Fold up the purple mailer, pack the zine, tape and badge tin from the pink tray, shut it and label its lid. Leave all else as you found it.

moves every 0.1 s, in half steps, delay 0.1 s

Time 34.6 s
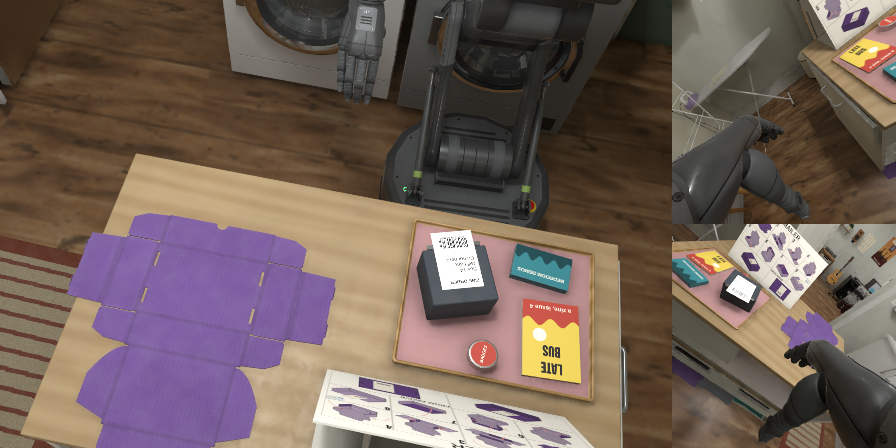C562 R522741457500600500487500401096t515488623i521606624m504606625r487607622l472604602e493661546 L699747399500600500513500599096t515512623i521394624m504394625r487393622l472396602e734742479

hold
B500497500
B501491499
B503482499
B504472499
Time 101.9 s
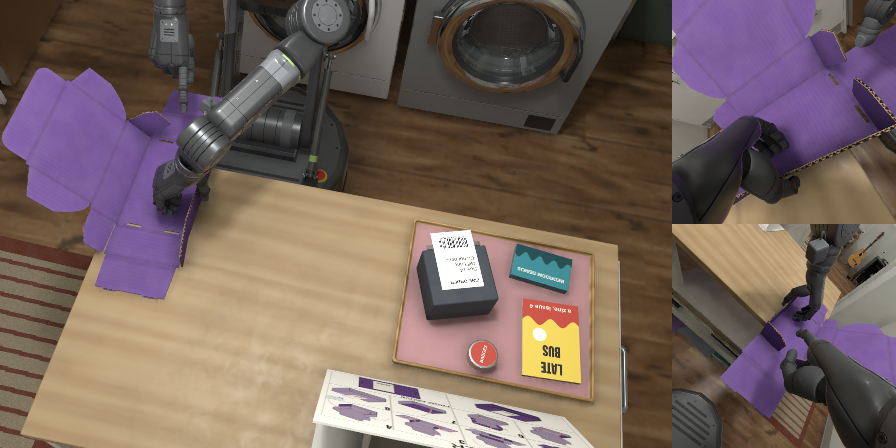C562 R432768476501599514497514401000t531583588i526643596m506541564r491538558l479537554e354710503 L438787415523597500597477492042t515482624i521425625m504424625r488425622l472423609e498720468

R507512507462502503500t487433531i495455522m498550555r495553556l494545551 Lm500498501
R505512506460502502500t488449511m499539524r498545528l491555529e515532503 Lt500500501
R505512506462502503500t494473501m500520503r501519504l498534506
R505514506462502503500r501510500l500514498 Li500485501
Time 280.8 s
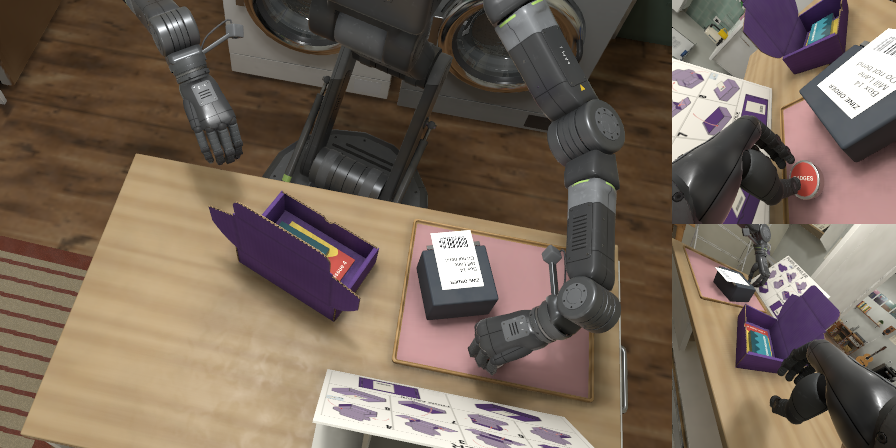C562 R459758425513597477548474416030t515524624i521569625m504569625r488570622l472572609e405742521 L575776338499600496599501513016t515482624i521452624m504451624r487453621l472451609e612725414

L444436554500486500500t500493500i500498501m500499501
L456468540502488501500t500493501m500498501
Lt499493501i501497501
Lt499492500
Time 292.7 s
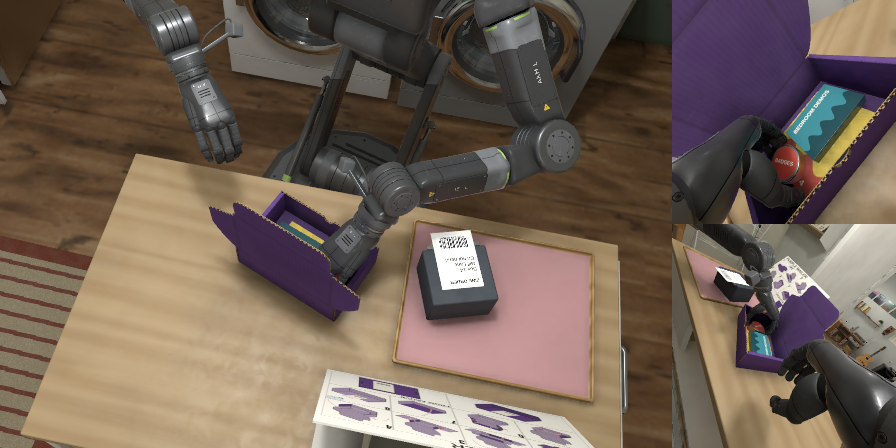C562 R458758425513597477548474416030t515524624i521569625m504569625r488570622l472572609e405742521 L509786377500600495578503563069t515497624i521412626m503413626r488415622l473407608e602744421

Ll500501500
L501492503l499500500
L501484503l499500500
L500458500l499500500
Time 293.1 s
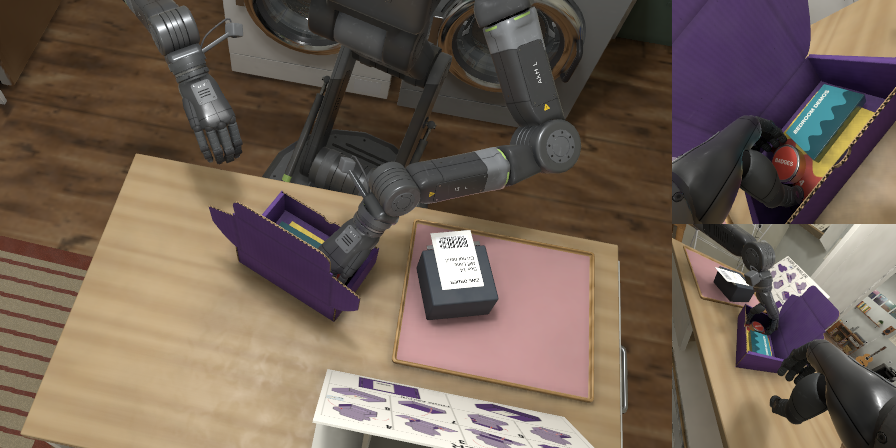C562 R458758425513597477548474416030t515524624i521569625m504569625r488570622l472572609e405742521 L509786377500600495578503563067t515494624i521413625m504413625r487412622l473409609e602744421

L500428500l500501500
L500408500
L501406503l500498499
L501430503
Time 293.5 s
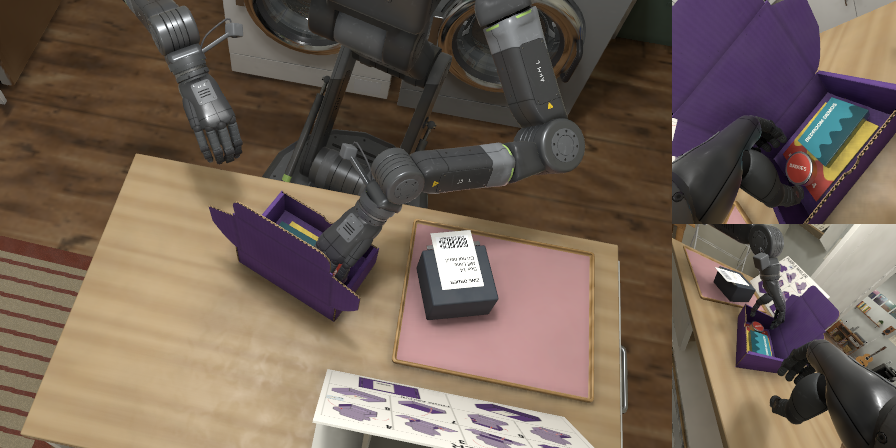C562 R459758425513597477548474416030t515524624i521569625m504569625r488570622l472572609e405742521 L509774377499600495578504563066t515494624i521413625m504413625r487412622l473414610e602741418

Ll499496499
L500492500
hold
hold
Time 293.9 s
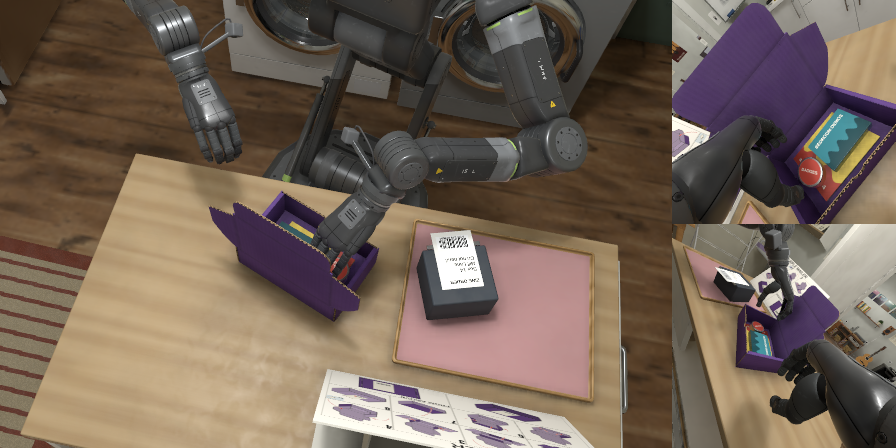C562 R458758425513597477548474416030t515524624i521569625m504569625r488570622l472572609e405742521 L509765377500600495578503563067t515494624i521413625m504413625r487412622l473411609e601738416

R512472493503514495500t500496500i500504500m500504500r500504500l500504500 L498500503497512508500t500496500i500505500m500504500r500503500l500503500
R522444486508528488500t500495500i500505500m500505500r500505500l500505500 L495500504494526515500t500490500i500511500m500509500r500509500l500508500
R530428482510536485500 L496500502494534520500t500488500i500513500m500512500r500511500l500511500
R530430482510536485500 L497498501495534521500t500489500i500512500m500512500r500512500l500511500
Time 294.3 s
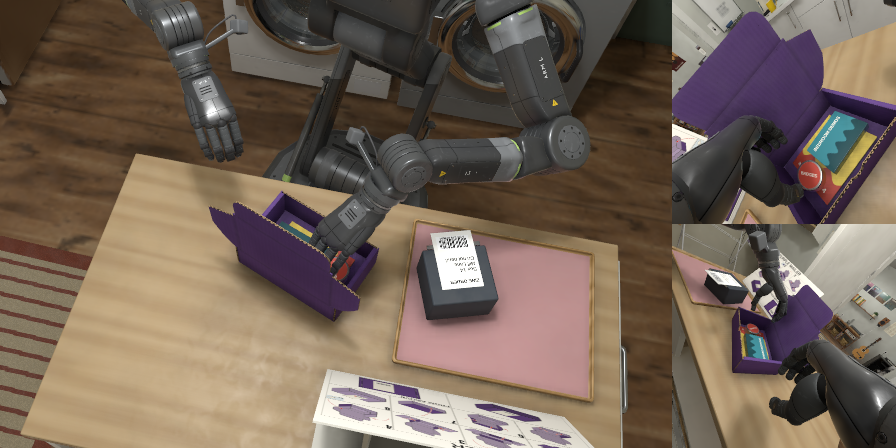C562 R460753424514597478539474411036t515521624i521572625m504573625r488573622l472575609e406743516 L508765377494600494583508556058t515490624i521418625m504417625r487416622l473415610e604738417

R531432480509536487500 L497502501495534521500t500490500i500504500m500507500r500507500l500509500
R529432479509534487500 L494504501494534520500t500498500i500504500m500505500r500506500l500504500
R529434479509534487500 L494510501494532520500t500497500m500503500r500504500l500503500
R526438476509536487500 L494520501494530520500i500501500m500501500
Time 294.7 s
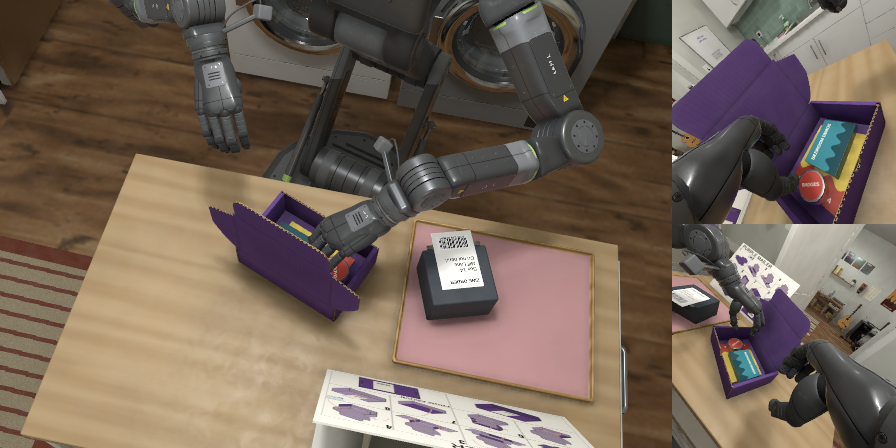C562 R467739419519596481513478403039t515520624i521574625m504574625r488575622l472577609e411742501 L507766377479597493592522534035t515478624i521428625m504428625r487427622l473427609e609737419

R528440473508536488500 L496548502494524515500t501487497i500505499m500503499
R528442466506536487500 L496574502496518509500t500498500i500500501m500501500
R528448459503538488500 L498568503498510506500t500492498i500504499m500503499
R527456450501538491500 L499542502t499505501i500499500m500500501
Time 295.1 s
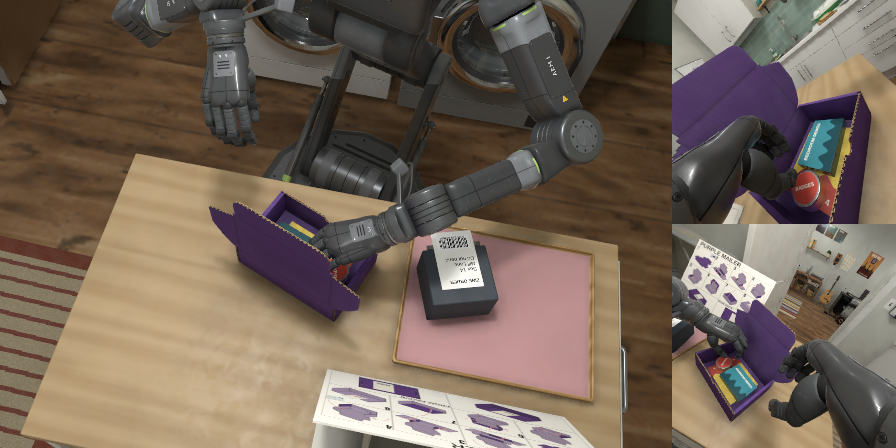C562 R473727413523595481486484402040t515520624i521574625m504574625r488575622l472577609e418736484 L506775377467594494593533517024t516471623i521432625m504431625r488430622l473428609e610740422

R525464442498538492500e545462434 L499524502i500499500
R522470433496536492500e528448444 L499522504
R509482416496532492500e508434457 L501522506
R493496403495528494500e497432469 Lt499508502
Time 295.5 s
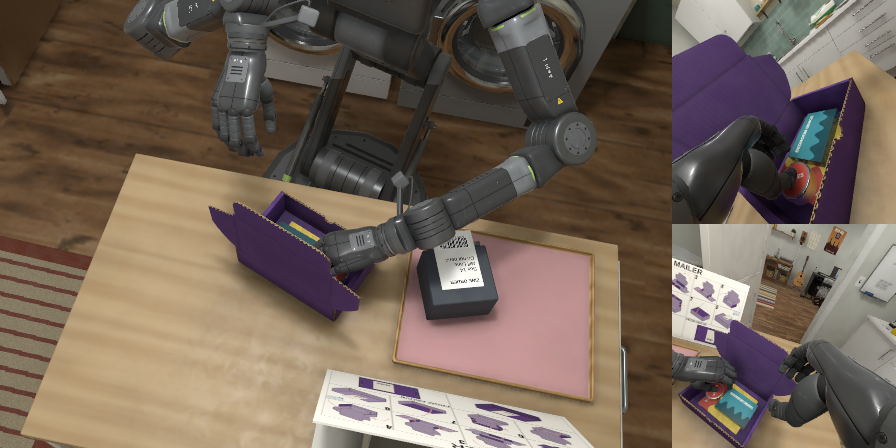C562 R478719401524594475460486410040t515520624i521574625m504574625r488575622l472577609e426728470 L506780377465594494592535515024t515470623i521431625m504431626r488430622l473428609e609743424

R475510395492520494500e501456481 Lt500510503
R465518403492510497500e507484490 Lt500512503
R472516438 Lt500514503
R487506477497500498500 Lt499515503
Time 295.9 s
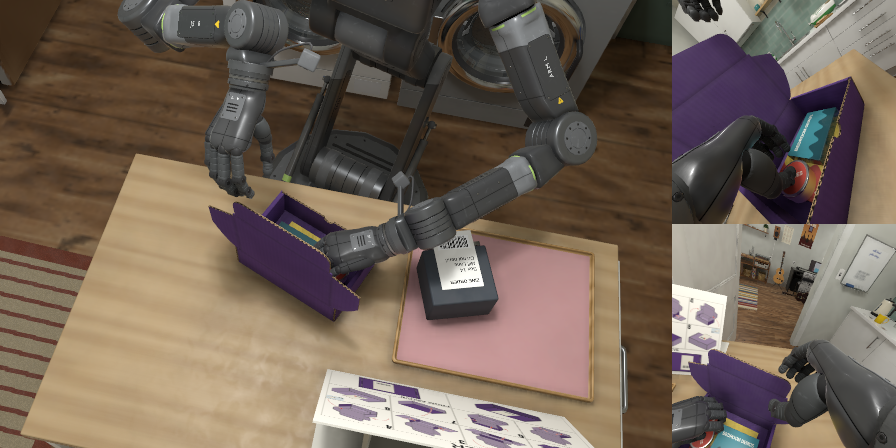C562 R475720381523592468447484417040t515520624i521574625m504574625r488575622l472577609e427719465 L506781377465594494592535515023t516469622i521431625m504431626r488430622l473428609e609743424

Lt499516503
Lt499517503
R497500501 Lt499518503
Lt499518503
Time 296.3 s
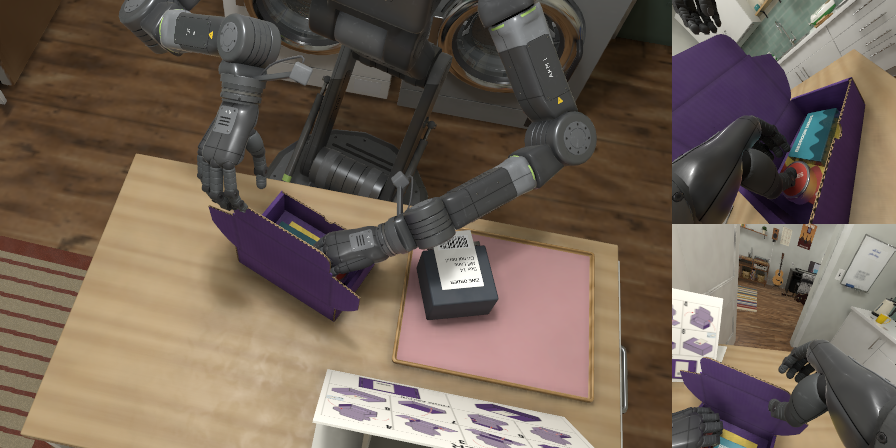C562 R474721378523591467446484417040t515520624i521574625m504574625r488575622l472577609e427719465 L505780377465594494592535515024t516470623i521431625m504431626r488430622l473428609e609743423

Lt499519503
R497502498 L499522504t499520503
Lt499521503
R497500498
Lt498521501
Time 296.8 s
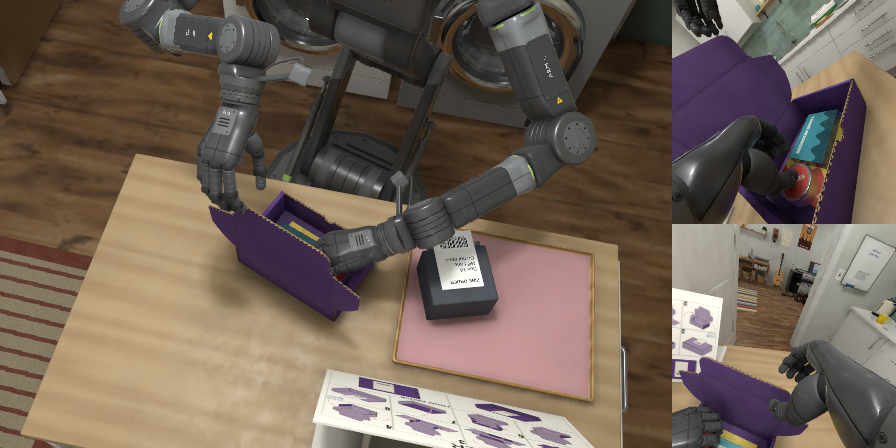C562 R474721378523591467446483417040t515520624i521574625m504574625r488575622l472577609e427719465 L505780376465593494592535515026t516472625i521431625m504431626r488430622l473428609e608743423

Lt498522501
hold
R502510494t500506500i500496500m500495500r500495500l500494500 Lt498523501
R506528487
R510544482i500496500m500495500r500495500l500494500 Lt498523501
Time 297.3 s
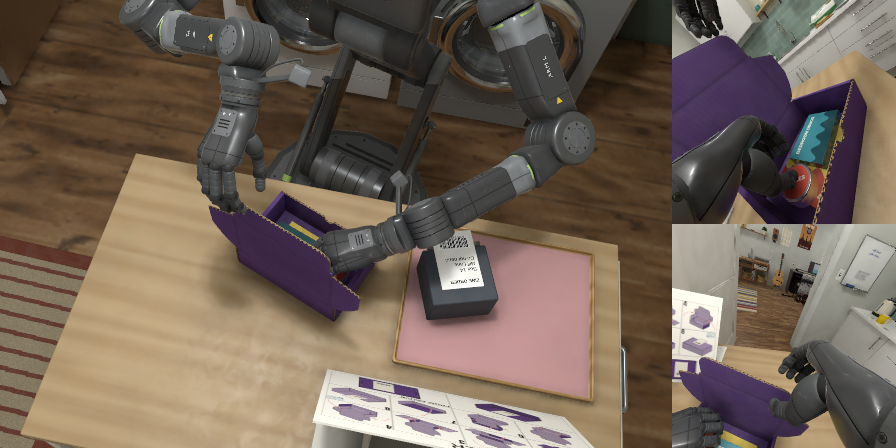C562 R474723377523591467446484417035t515522624i521572625m504572625r488572622l472574609e427719465 L505780376465594494592535515027t515473624i521431625m504431626r488430622l473428609e608743423

R512550479t500504500i500496500m500495500r500494500l500494500 Lt498523501
R510540482t500504500i500496500m500495500r500495500
Ri500496500m500495500r500494500l500495500 Lt498524500
Rt500504500i500496500m500495500r500494500l500495500
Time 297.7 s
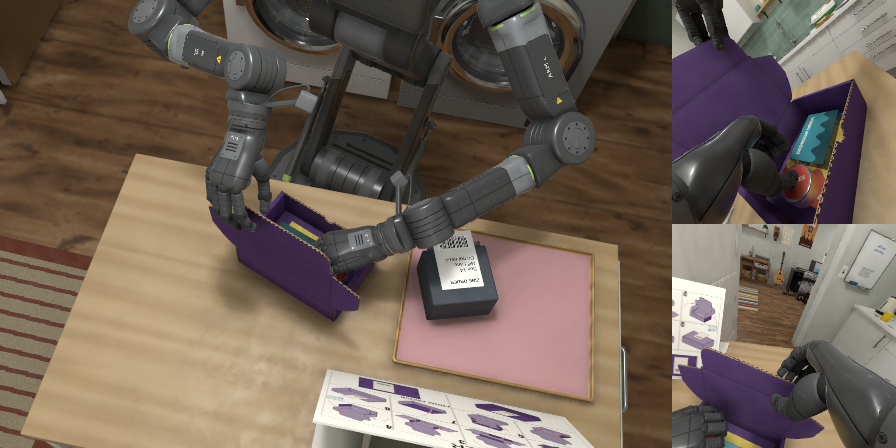C562 R476731374523591467446484417023t515528624i521567625m504565625r488565622l472567609e430724465 L505780376465593494592535515028t516474624i521431625m504431626r488430622l473428609e608743423

R499498502499500502500t500504500i500496500m500495500r500494500l500495500
Rt500504500i500496500m500495500r500494500l500495500
R500498500497500501500t500504500i500496500m500495500r500494500l500495500 Lt497523501
R500498500497500501500t500504500i500496500m500495500r500494500l500495500
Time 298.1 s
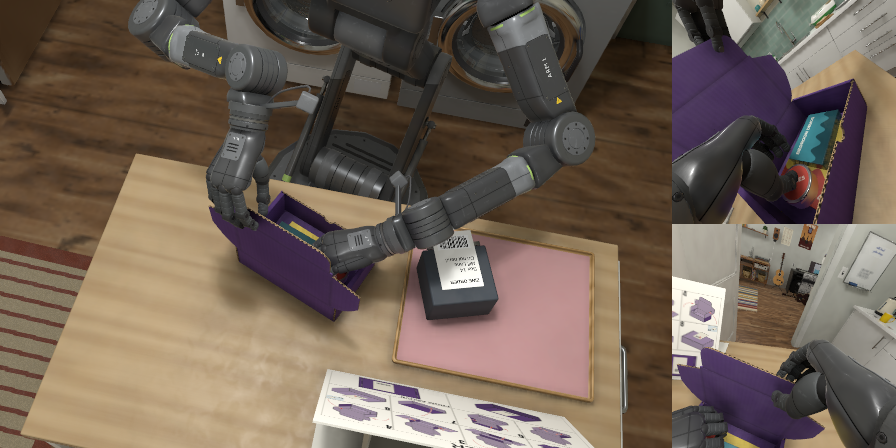C562 R476731374523591466447483417013t515532624i521562625m504559625r488558622l472560609e430724465 L505780376465593494592536515029t515474623i521431625m504431626r488430622l473428609e608743423

R500498500t500504500i500496500m500495500r500494500l500495500
R500498500499500502500t500504500i500496500m500495500l500495500
Rt500505500i500495500m500495500 Lt498523502
Rt500505500i500495500
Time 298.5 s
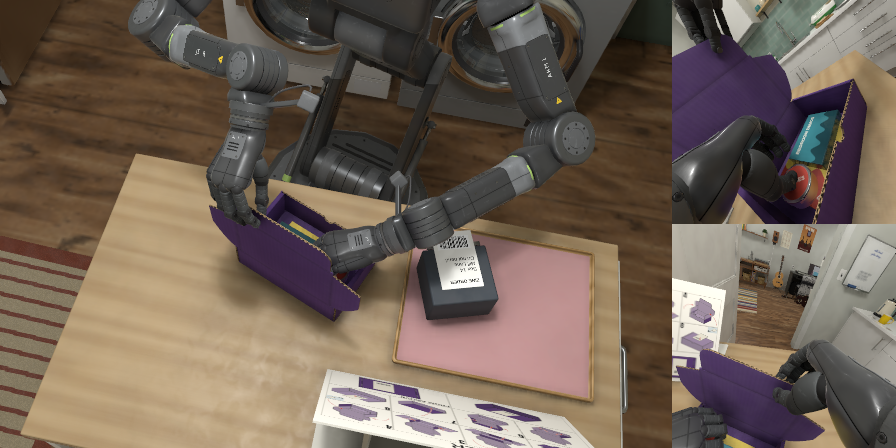C562 R476731374522591465447481417003t515537624i521557625m504553626r488552622l472554609e430724465 L505780376465593494592536515028t515474623i521431625m504431626r488430622l473428609e608743423

Rt500500499i500495500m500499500
Rt501507498i500498499m501497498r500498499l500498500
Rt502520492i499492496m501493496r500496498l500496500
Rt504532485i499487493m501491495r501495498
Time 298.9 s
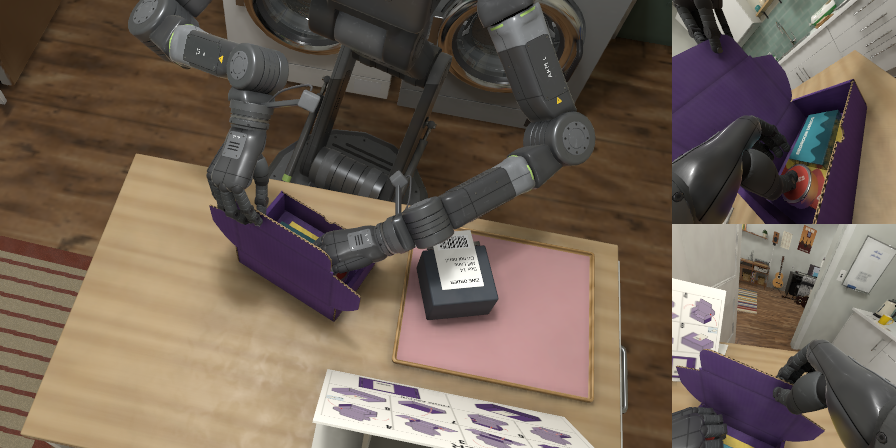C562 R476731374522591465447481417000t515538624i521553625m504552626r487551622l472552609e430724465 L505780376465593494592536515028t515474624i521431625m504431626r488430622l473428609e608743423

Rt504535482i499484492m501490494r501495498l501498499
Ri499485493l502497499
Rt504533483m500490495
Rl502498499
Rr501495497l502497499
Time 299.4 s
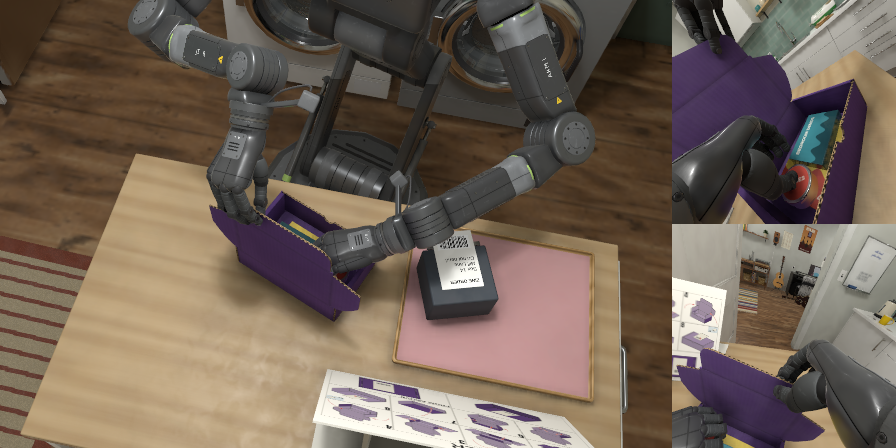C562 R476731374522591465447481417000t515540624i521552624m506551625r487551622l472551609e430724465 L505780376465593494592536515028t515474624i521431625m504431626r488430622l473428609e608743423

hold
hold
R501498503488502507500
R504500505478502514500
R506502509473502518500e490516515
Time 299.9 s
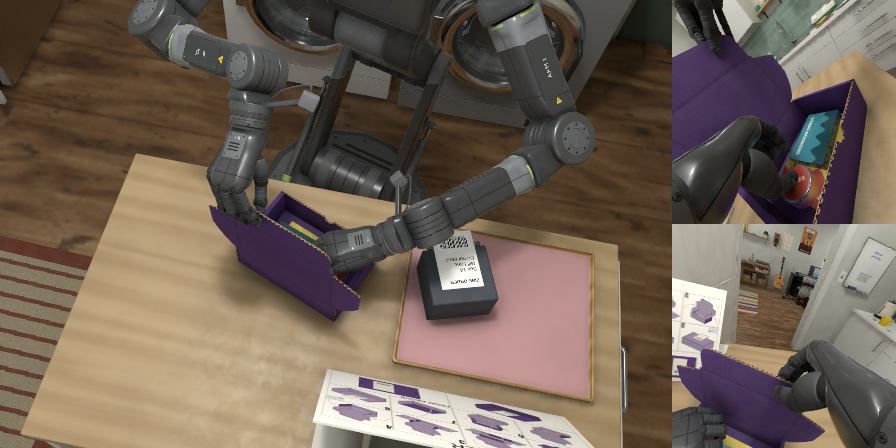C562 R476731374521590463448478418000t515540624i521553625m504551625r488551621l472551610e430725466 L505780376465593494592536515028t515474624i521431625m504431626r488430622l473428609e608743423

R506502509473502518500e490516515
R504504508473502518500e491518516
R504504508472502517500e494522515
R506506509472502517500
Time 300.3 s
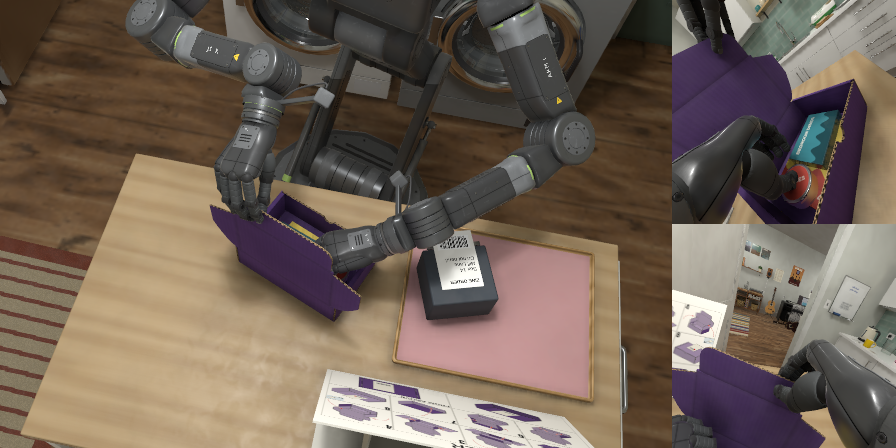C562 R477731375510584446452457424000t516540624i521553625m504551625r488550621l472551610e428728469 L505780376465593494592536515028t515474624i521431625m504431626r488430622l473428609e608743423

R507508512473502518500
R508508513473502518500t503531484i499482492r501496498l503496498
R508510513474502516500
R508512510473502518500
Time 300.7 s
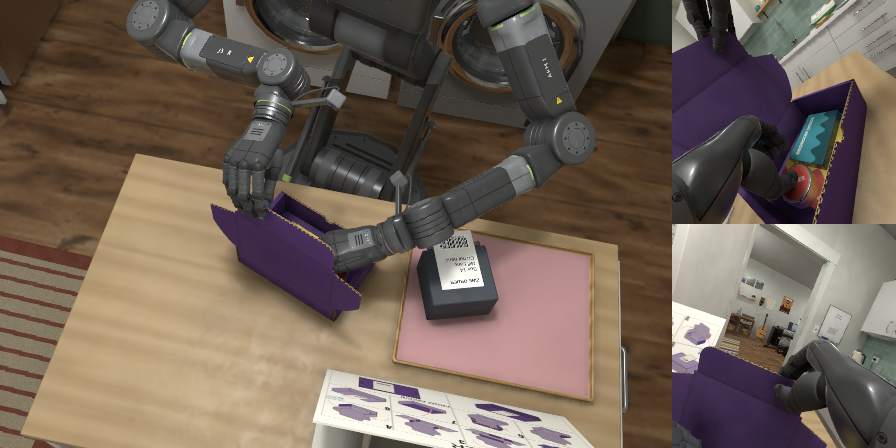C562 R478731377500572431458437434000t516541624i521554625m504551626r488550621l472552610e427733472 L505780377465593494592536515028t515474624i521431625m504431626r488430622l473428609e608743423

R506512509472502517500e503520514
R504514505472502517500
R502516501473502518500i498481491r500497499
R500518500473502518500 Lt499523501
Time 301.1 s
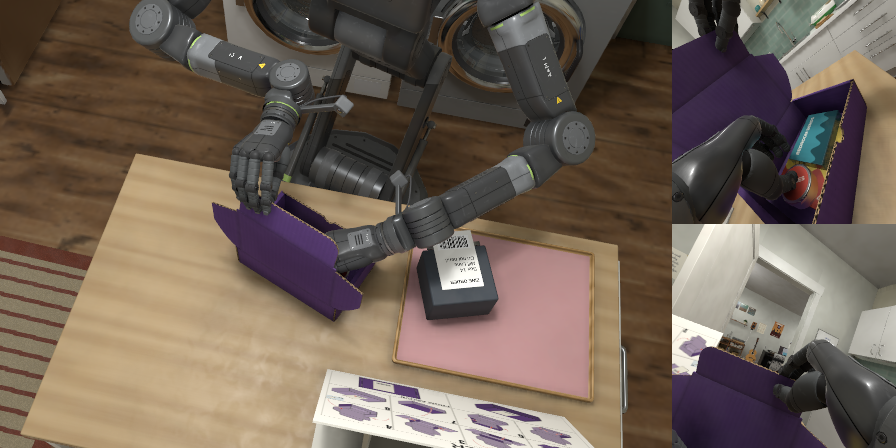C562 R480732379493557418467421448000t517541624i521555626m504551626r488550621l473552610e426737476 L505780377465593494592536515028t515474624i521431625m504431626r488430622l473428609e608743423

R503520499473502518500
R504520498472502517500t499531484l500496498
R504522498473502518500e509514504
R506522499473502518500e509510501
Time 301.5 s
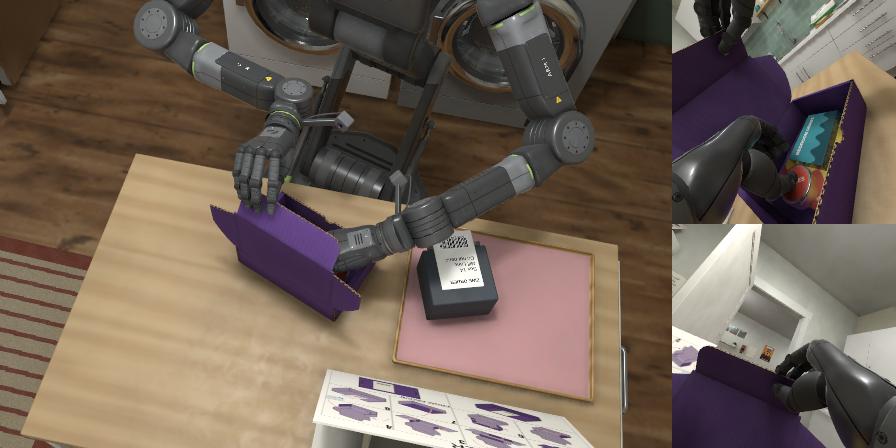C562 R480734380486539409477409465000t519541624i526554625m505551625r488550621l474552609e427741478 L505780377465593494592536515029t514475624i521431625m504431626r488430622l473428609e608743423

R506522499473502518500
R504524498473500518500 Lt500522501
R502526497473500518500i493481491r501496498l502496499
R502528497473502518500 Lt501522502
